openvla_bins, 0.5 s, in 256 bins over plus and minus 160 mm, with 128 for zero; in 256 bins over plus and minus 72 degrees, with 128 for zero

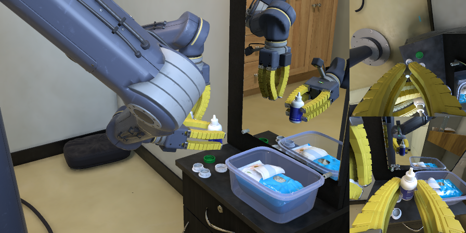R 106 50 1010, 90 10 42, 37 35 -86, 32. L 45 5 1088, 2 92 39, 94 -15 30, 4. Camera 568, -3 -92 -39

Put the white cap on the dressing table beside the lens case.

128 128 128 128 128 128 2 127 196 163 129 141 133 0
